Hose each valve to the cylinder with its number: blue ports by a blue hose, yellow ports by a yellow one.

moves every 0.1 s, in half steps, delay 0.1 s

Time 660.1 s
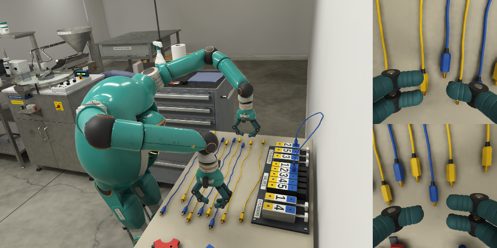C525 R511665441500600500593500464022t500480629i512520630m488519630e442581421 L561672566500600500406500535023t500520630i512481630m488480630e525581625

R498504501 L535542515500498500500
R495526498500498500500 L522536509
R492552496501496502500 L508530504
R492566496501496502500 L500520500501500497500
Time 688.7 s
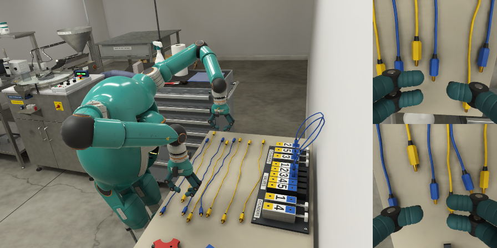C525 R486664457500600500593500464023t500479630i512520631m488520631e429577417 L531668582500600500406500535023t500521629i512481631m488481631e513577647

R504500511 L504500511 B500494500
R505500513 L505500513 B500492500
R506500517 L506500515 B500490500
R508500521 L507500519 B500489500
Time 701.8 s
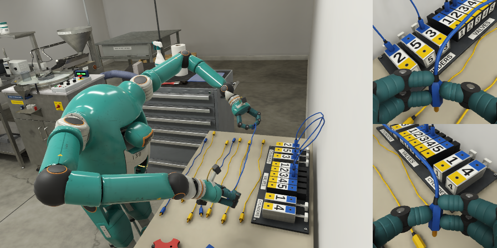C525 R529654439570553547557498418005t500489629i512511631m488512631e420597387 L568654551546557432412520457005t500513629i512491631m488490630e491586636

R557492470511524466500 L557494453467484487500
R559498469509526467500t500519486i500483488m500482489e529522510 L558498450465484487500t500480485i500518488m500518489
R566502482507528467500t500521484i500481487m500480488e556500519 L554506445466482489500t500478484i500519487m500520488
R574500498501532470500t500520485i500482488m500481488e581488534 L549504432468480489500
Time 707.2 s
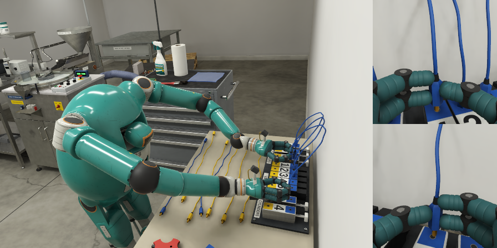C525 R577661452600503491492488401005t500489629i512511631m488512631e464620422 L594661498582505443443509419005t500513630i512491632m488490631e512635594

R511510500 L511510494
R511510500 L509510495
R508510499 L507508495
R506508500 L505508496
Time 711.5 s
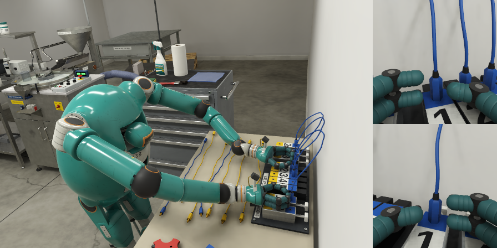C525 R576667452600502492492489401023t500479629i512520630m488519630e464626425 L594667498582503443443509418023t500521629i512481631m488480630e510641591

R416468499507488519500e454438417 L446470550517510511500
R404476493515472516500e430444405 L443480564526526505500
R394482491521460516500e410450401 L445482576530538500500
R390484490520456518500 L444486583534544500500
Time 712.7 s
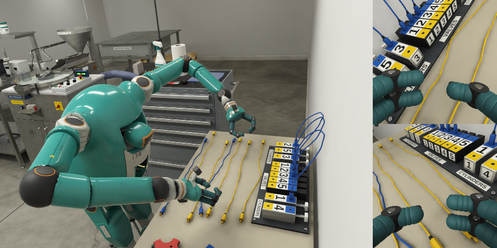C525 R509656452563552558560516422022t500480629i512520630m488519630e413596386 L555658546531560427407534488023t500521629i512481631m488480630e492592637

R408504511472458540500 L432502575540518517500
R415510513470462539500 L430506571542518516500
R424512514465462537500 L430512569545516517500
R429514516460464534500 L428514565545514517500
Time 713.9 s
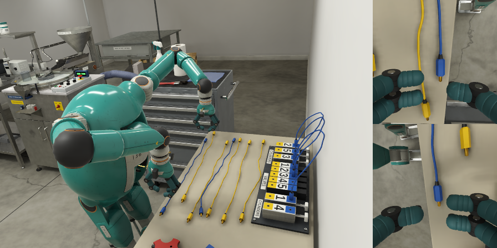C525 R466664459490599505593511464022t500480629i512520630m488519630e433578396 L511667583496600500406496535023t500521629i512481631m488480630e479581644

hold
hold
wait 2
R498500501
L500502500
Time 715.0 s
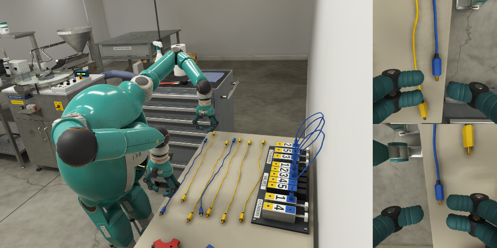C525 R466664459490599504593511464022t500480629i512520630m488519630e435578397 L511668584496600502406495535023t500521629i512481631m488480630e480582643

R497528499494498496500 L495550498498490494500
R497534499492496495500 L497546497498490494500
R497542499492496495500 L497540497499494496500
R499546498492496495500 L500530500
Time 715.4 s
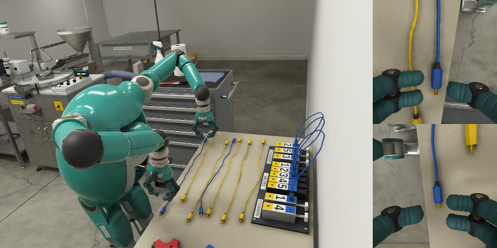C525 R466669458492600500594507466022t500480629i512520630m488519630e438580398 L510677583499600500404499529023t500521629i512481631m488480630e482585643

R499544496490496495500 L501520502e507500495
R497540499492498495500 L502512499
R497530499494498496500 L513504495500506500500
R499522498 L519502493502512499500
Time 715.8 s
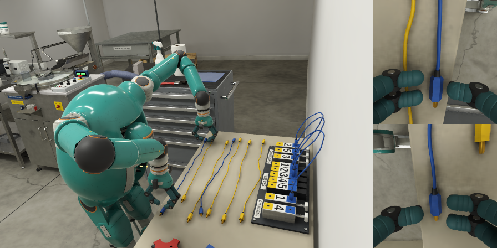C525 R465679458496600493595501468022t500480629i512520630m488519630e443586400 L510682583500600500404500528023t500521629i512481631m488480630e484586642

R499520498e507506506 L506502498509510496500
R500518500 L488506502517504494500
R500514500 L486510503
R500516500 L494516502
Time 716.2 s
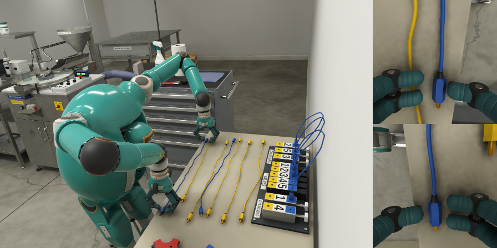C525 R465683458497600492595500469022t500480629i512520630m488519630e445587401 L511683582503600506406500534023t500521629i512481631m488480630e487587640

R500514500 L501516502
R498516501i500500502 L498516501
L498516501503500501500i500499501
Rt500500501i500501502m500499500 Lt500500502i500499502
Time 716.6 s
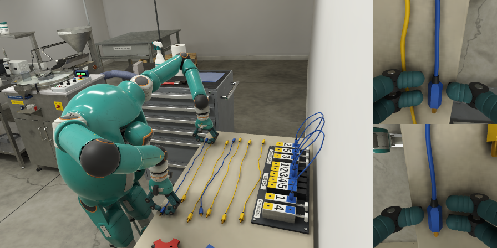C525 R465685458498600492595500469021t500480628i512519628m488519630e445589401 L511685582504600507406501534022t500520628i512481629m488481630e488588639

Rt500502500i500499501m500498499
Rt500504499i500497501m500496499 Lt500500501i500499502m500501500
Rt500507498i500495500m500494498 Lt500496500i500502501m500504499
R500512500t500512495i500490498m500490496 Lt500489496i500508498m500509496
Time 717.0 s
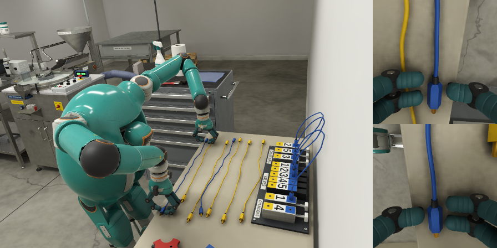C525 R465685458498600492595500468019t500482627i512518627m488517629e445589401 L511685582504600508406501534022t500520628i512481628m488481630e489589639

Rt500517491i500485495m500485493 Lt500483491i500514495m500515493
Lt500482490i500515494m500516492
Rt500514493i500488497m500486495 Lt500486492i500513496m500514494
Rt500515492i500487496m500486494 Li500513496m500514494
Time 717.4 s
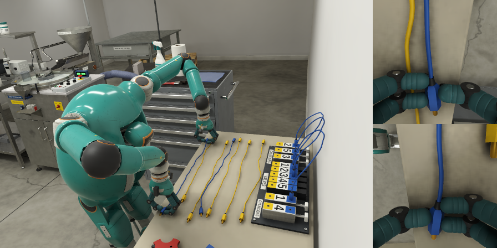C525 R466685458498600492595499468008t500488624i512513625m488513627e446589401 L511686582504600508406501534008t500511625i512487626m488486627e489589639

R496508500i500486496m500485494 Lt500486492m500515494
R496500500t500516491m500484493 L495500504t500485491i500514494m500516493
R496490500 L494492502i500515494
R496482501t500517490i500485493m500483491 L497482499t500484490i500515493m500517492
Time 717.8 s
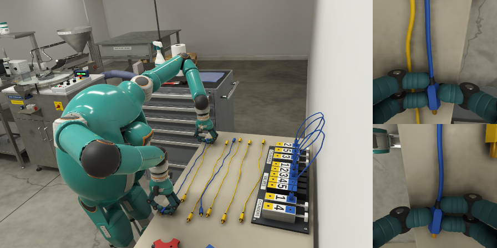C525 R466685458498600492595499468007t500489625i512513627m488513628e445589401 L511685582504600508406501534007t500511625i512487627m488486628e489589639

R500474504m500483491 L499474496t500484490i500515493
R503472507t500514492i500487494m500485493 L498474494t500486492i500512494m500514494
R504474511t500513492i500488494m500487494 L496474491t500487493i500511495m500513495
R504476511 L496476489t500486492i500512494m500513494
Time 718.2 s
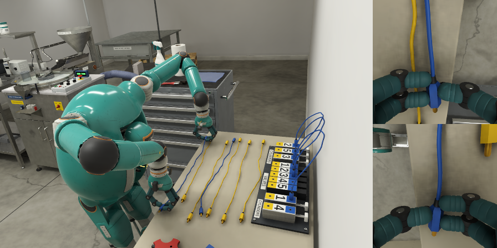C525 R465680458497600492595500469006t500489628i512512629m488512629e445586401 L510680582503600509406500534006t500511628i512489629m488488629e487587640

R502478510t500514491i500488494m500486493 L496480491
R503486507 L497488493
hold
R500502500
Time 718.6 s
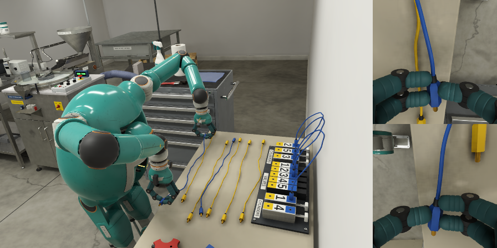C525 R466675461497600492595500469006t500488628i512511630m488511630e445583402 L510676580503600509406500534006t500511629i512489630m488488630e487586639

hold
hold
hold
hold
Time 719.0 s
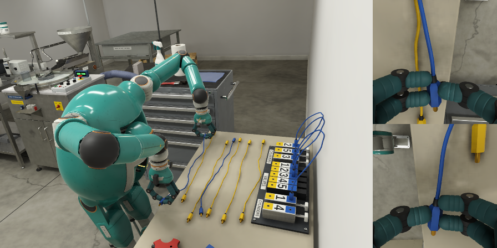C525 R466675461497600492595500469006t500488629i512511630m488511630e445583402 L510676580503600509406500534006t500511629i512489630m488488630e487586639

hold
hold
hold
R513490495508506499500 L511490496493494498500
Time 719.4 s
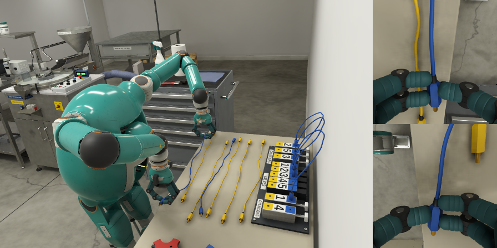C525 R466675460497600492595500469006t500488629i512511630m488511630e445583402 L510676580503600509406500534006t500511629i512489630m488488630e487586639

R527478488517512500500 L526476490485490493500
R545466477526518496500 L545464479474484488500
R561460469535524491500 L559458469466480483500
R571458463544528486500e419496460 L573454462459482481500
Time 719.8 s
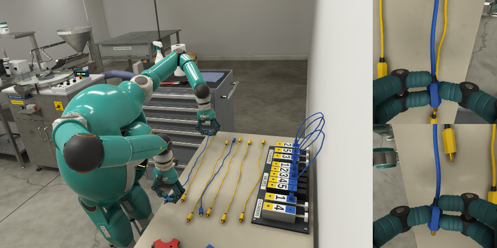C525 R472671458498600503592503461006t500488629i512511630m488511630e438582397 L515671577507600498404508527006t500511629i512489630m488488630e484583641

R575460461544528479500 L579456455456486486500t500484489i500513492m500515492
R579462460543526473500 L584460449457492495500t500485490i500512493m500514493
R578468458540526470500 L585464447463498503500t500484489i500513492
R577472456539526466500t500516489i500487492m500485492 L586470444466504513500t500482487i500515491m500516491
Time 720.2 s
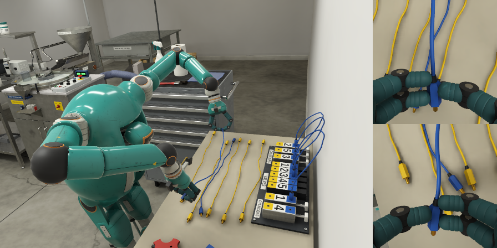C525 R491661450519591537582507443006t500488629i512511630m488511630e422583390 L534661565517593466403522510006t500511629i512489630m488488630e481582642

R578476458535526463500 L586474440472508521500t500484489i500513492m500515492
R582480456530528461500t500517488i500486491 L585478436475508524500t500482487i500515491m500516491e580534440
R584484458528530460500t500519486i500484490m500483490 L584480432476508522500t500484489i500514492m500515492e578534430
R584488458523532459500t500521484i500483489m500481488 L581484431478504508500t500485490i500513493m500514493
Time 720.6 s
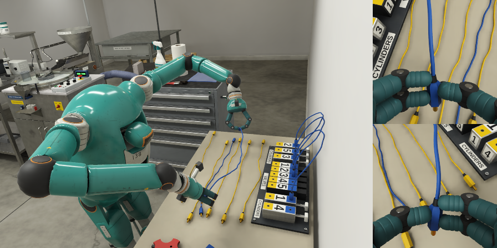C525 R509656442550570551570502428006t500488629i512511630m488511630e414590386 L552656551500585447401508512005t500511629i512489630m488488630e496588633

R584490458521534460500 L578488430474498495500t500484489m500515492
R585494459517538459500 L576496429470490477500t500482487i500515491m500517491
R588496461513540461500i500482489 L574498430461484459500t500480485i500517489m500518489
R587494465507540463500e562502517 L567500434454480445500t500479484i500518489m500519489
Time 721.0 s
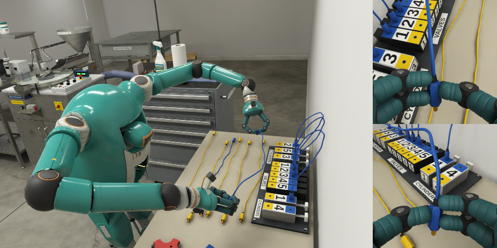C525 R529653432580543542548496412005t500489629i512511630m488511630e415599386 L569653534508571430402518508005t500511629i512489630m488488630e507596621

R584498468501542468500e577492524 L559504440448478441500
R574500481495538476500 L541508440449474444500m500519488
R559506499493530486500 L523514436453472449500
R550504513494524489500 L509510433458468456500
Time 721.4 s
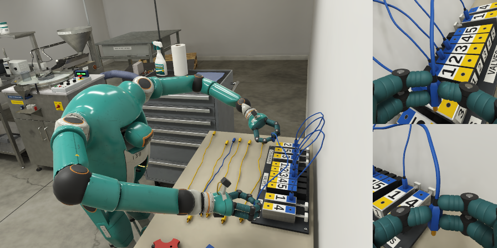C525 R547653426596524517520490403005t500489629i512511630m488511630e429600390 L581654519542531415418553479005t500511629i512489631m488488630e506616621

R542510527497518493500t500520485m500481489 L496516427460464472500
R541512536498514494500t500518488i500485491m500484491 L487514415458462490500e463646412
R538512539500512494500t500516489i500487492m500485492 L483508410460464513500e482594406
R538514539500510494500 L483508408466466534500e507540410
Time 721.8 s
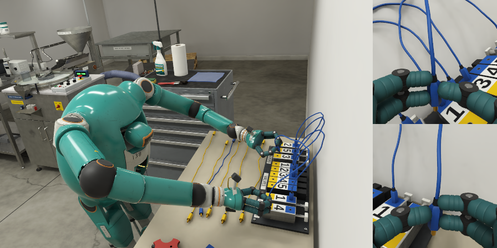C525 R556654431598519504506486401005t500489629i512511631m488511630e442602397 L581655501566498425436552443005t500511629i512489631m488488630e499648609

R536514533500510494500t500516489 L484502406470468545500e528502410
R536516527502510493500 L485510408477468552500t500480484i500517489m500519489e530494399
R533516520502508493500 L492512417486464542500t500479483i500518488m500520488
R533514513499508492500 L503514428490458525500
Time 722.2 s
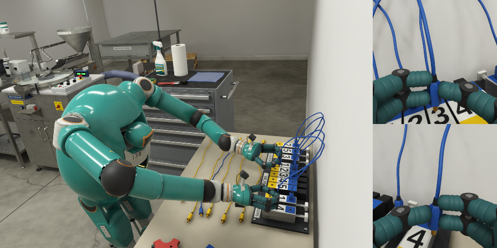C525 R563657438599515497499487401005t500489629i512511631m488511631e452607405 L578656484580507441441521422005t500511629i512489631m488489630e503652588

R531514510499506492500 L515518449493454509500
R526514507500506494500 L522518466495456498500
R520510503499504496500 L521512482497464493500t500480485i500517489m500518489
R514506503499502496500 L514508491500476494500t500479483i500518488m500519488
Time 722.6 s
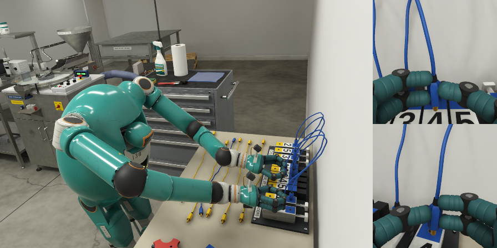C525 R571660440599509492493487401005t500488629i512511631m488511631e458614412 L582660472595512471469510405005t500511629i512489631m488489631e500655561

R507504502 L507504497501488497500t500480485i500517489m500518489
Lt500483488i500514492m500515492
R500500500 Lt500484489i500513492
hold
hold
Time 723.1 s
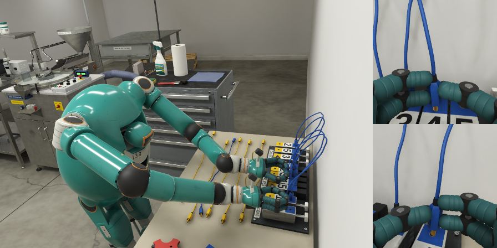C525 R572661440599508491493486401005t500488629i512511631m488511631e459616414 L584660472597510479478511403005t500511630i512489631m488489631e498654553

hold
hold
R499498498
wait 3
R504508500 L506504498499500498500
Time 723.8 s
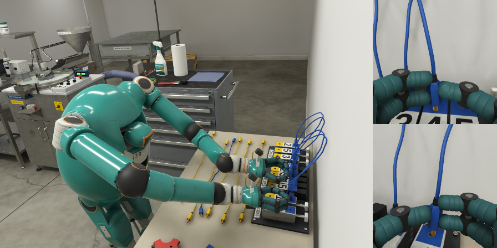C525 R572661440599508491492486401005t500488629i512511631m488511631e459616413 L584660472597510478477511403005t500511630i512490631m488489631e498654553

R509514501501500497500 L514506497499500496500
R511516500 L516508496498500494500
R511512500501500497500 L515506499
R507508502 L508504499499500498500
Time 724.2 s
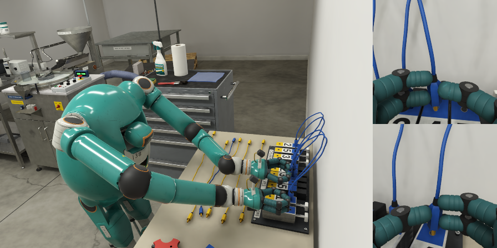C525 R574663440599507491492487401005t500488629i512511631m488511631e459619415 L586662471597508478478510403005t500511630i512490631m488489631e498654552

hold
hold
hold
R502502499 L504504499
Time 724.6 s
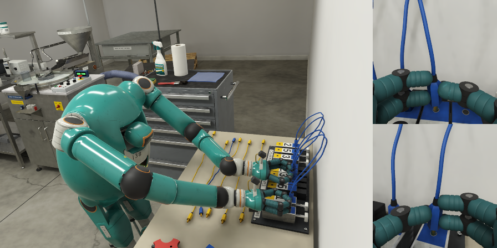C525 R575664440599506491492487401005t500488629i512511631m488511631e460620416 L587662471597507478478510403005t500511630i512490631m488489631e498653551

R506504498 L506506498
R506506498 L506506498
R506506500 L504506499
R503508501 L504506499
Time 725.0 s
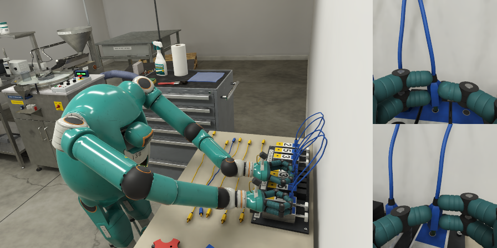C525 R575665440599506491492487401005t500488629i512511631m488511631e460621417 L588663471597507478478510403005t500511630i512490631m488489631e498653550

R502508499 L502508499
R500510500 L500508500
R500512500t500518487i500485491m500484491 L503510501
R500510500498500501500t500520485i500484489m500482489 Lt500482487i500515491m500516491
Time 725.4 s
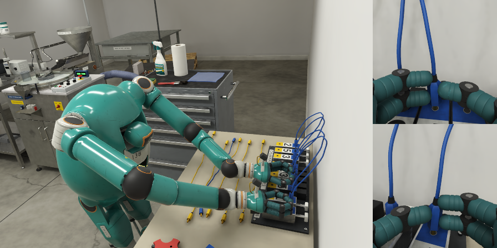C525 R576666440599506491492487401005t500489629i512511631m488511630e460622418 L588664471597507478478510403005t500511630i512489631m488489631e498653549

R500510500t500521483i500482488m500480488 Lt500480485i500517489m500518489
Lt500478483i500518488m500520488
hold
hold
R499514498 L500512500
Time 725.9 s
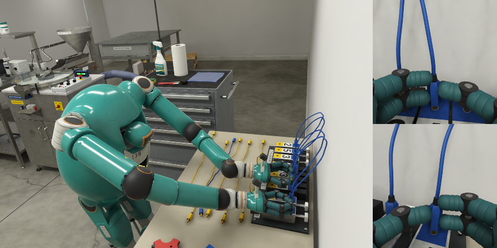C525 R576666440599505491492486401005t500489629i512511631m488511630e461622418 L588664470597507478478510403005t500511630i512489631m488488631e498653549

R497518499 L501516502
R497522499 L501520502
R497524499 L503520501
R499528498 L503526501
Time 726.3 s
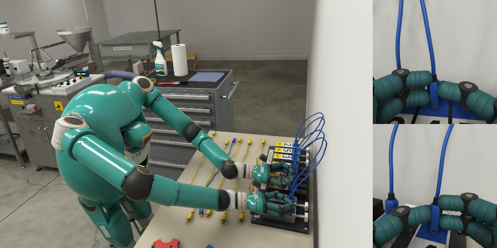C525 R576666440599505491492486401005t500489629i512511631m488511631e460623418 L588665470597506478477510403005t500511630i512489631m488488631e497653549

R499530498 L503530501
R499534498 L503534501
R499538498501500504500 L503536501
L503530501
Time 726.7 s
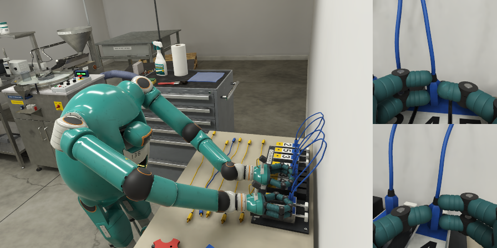C525 R576668440599504491492486401005t500489629i512511631m488511631e461624419 L588667470597506478477510403005t500511630i512489631m488488631e497652548

R500528500
R500522500 L501522502
R500516500 L501516502
R500510500 L503510501t500478482i500520487m500521487e505500509
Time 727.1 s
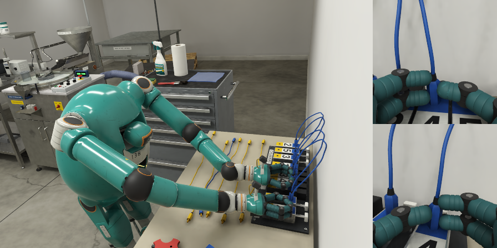C525 R576668440599504490491487401005t500489630i512511631m488511631e461625419 L588667470597506478477510403005t500511630i512489632m488488631e497653548

R500506500 L501504502
R500504500
hold
hold
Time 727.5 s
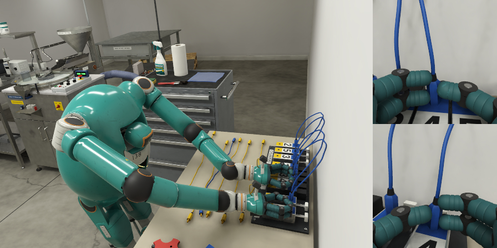C525 R576668440599505491492487401005t500489630i512511631m488511631e460624418 L588667470597507478477510403005t500511630i512489632m488488631e498653549

Rt500519485i500484489m500482489 Lt500480484i500517488m500519488
Rt500509493i500493495m500492495 Lt500491492i500508494m500509494
Rt500496499i500504499m500504499 Lt500504498i500496498m500497498
Rt500491500i500508500m500508500 L500504500t500510500i500492499m500492499
Rt500490500i500509500m500509500 L500504500t500510500i500490500m500491500
hold
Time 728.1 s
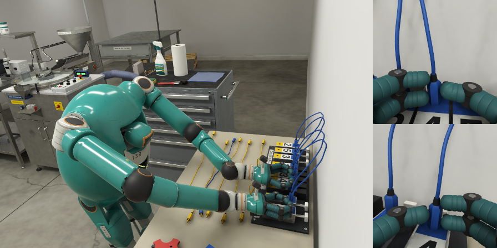C525 R576668440599505491492487401011t500486629i512513630m488513630e460624418 L588667471597507478478510403010t500514629i512487630m488487630e498653549

Rt500497500i500503500m500503500 Lt500503500i500497500m500497500
Rt500501500
R492504501t500501500 L491504504t500499500i500501500
R479502501 L474500505501500502500m500500501
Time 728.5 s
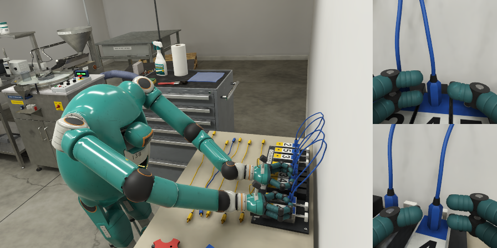C525 R576668440599505491492487401024t500479629i512520631m488520630e460624418 L588667471597507478478510403024t500521629i512480630m488481630e498653549

R465494503500500504500e486478473 L454490515501502504500
R450482504502500510500e480456458 L440476527505504509500
R438474506503490514500e464444445 L446474556508510499500
R427476506502476516500 L467484589512518476500
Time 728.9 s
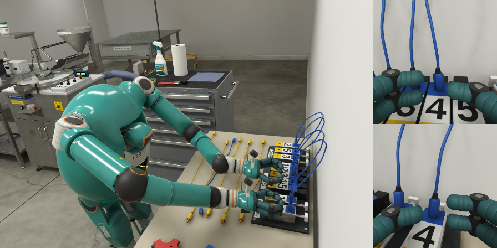C525 R567665441599510492493487401023t500479629i512520631m488520630e457619412 L578662475597510476475512404023t500520629i512481631m488480631e497658557

R427476504502462516500 L484490611518528461500e502508664
R426484508501454519500 L487496618524536461500e501484679
R428486508495452521500 L487492614532540465500e497458674
R431486509489452521500 L487492607537540469500e494434660
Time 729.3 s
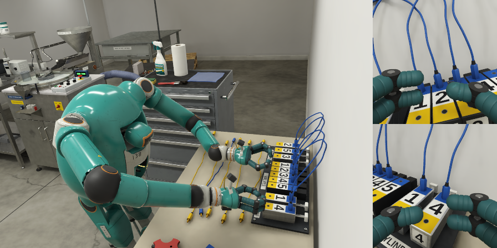C525 R550660443595523519523488403023t500479629i512520631m488520630e444607398 L573659499589492455460534415023t500520629i512481631m488480631e497660590

R433490508485454523500 L487494601545538477500e491414642
R437492509481456524500 L486492595549536484500e489398624
R439494508478458526500 L487490590551536489500e486386606
R443500508475460524500 L487494584554534495500
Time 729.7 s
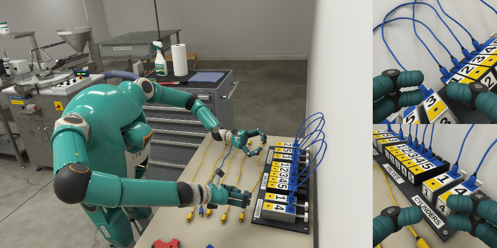C525 R535658445579542545555483418023t500479629i512520631m488520630e430599391 L569658520571499430448566445023t500520629i512481631m488480631e495642622

R447502511473462525500 L486494582553530499500
R449504513473462525500 L485492578555528505500
R452504516473462525500 L482494577556526513500
R454508513471464526500e521466511 L479496581555522520500
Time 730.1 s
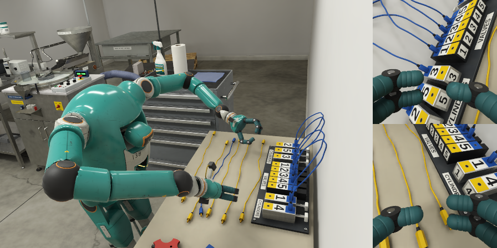C525 R524658447558562553576481438023t500479629i512520631m488520630e425596389 L566658535556526421441579483023t500520629i512481631m488480631e492615637

R456510514469466525500 L475500582553516527500
R457510516467468525500 L472504585551510534500
R461512517465470526500 L471508581549502539500
R463516516464472524500 L467516578550496541500
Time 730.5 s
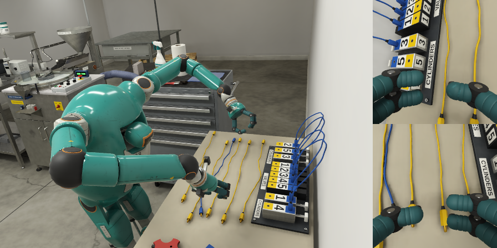C525 R514661449532582548592485464023t500479629i512520631m488520630e430588392 L560658554538564434427565521023t500520629i512481631m488480631e488591640

R466518517462474523500 L465522571550492541500
R464518518459476522500 L463524561549490539500
R470516516460478517500e553468544 L463528550550490537500
R475516514463482514500e548470544 L465530537549492533500
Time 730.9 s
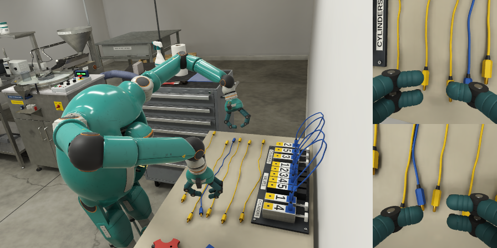C525 R504665452507597522599495489023t500479629i512520631m488520630e440582399 L551663573515594470410526534023t500520629i512481631m488480631e488587639

R481514511469488509500 L472524521543494524500
R485514510477492507500 L480520510533498515500
R492506507486496503500 L491510504520500507500
hold
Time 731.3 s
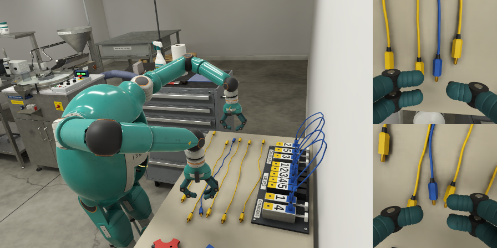C525 R500668454500600501600500499023t500479629i512520631m488520630e449578406 L546668579501600498406502535023t500520629i512481631m488480631e495590633

L497502499
hold
R500502500
hold
hold
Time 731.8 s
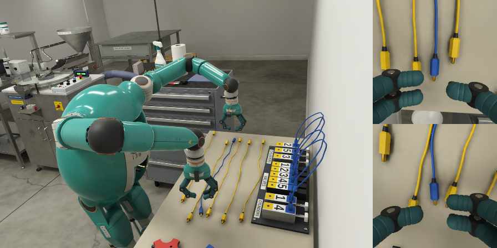C525 R500668454500600500600500499023t500479629i512520631m488520630e450577407 L545668579501600500406501535023t500520629i512481631m488480631e497590632

hold
R500502500
hold
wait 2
R487514494500512500500
